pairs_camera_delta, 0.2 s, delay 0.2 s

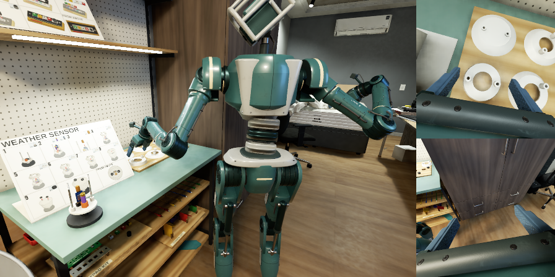R 698 -201 1165, -52 29 80, 69 -42 60, 110. L -389 70 1153, -49 70 52, 51 -25 82, 98. Base. Camera 504, 1 -95 -31

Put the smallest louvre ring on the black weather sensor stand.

R: position x=+0 y=+0 z=+0 | L: position x=+0 y=+6 z=+1 rotation rx=+0.1 ry=+0.0 rz=+0.0
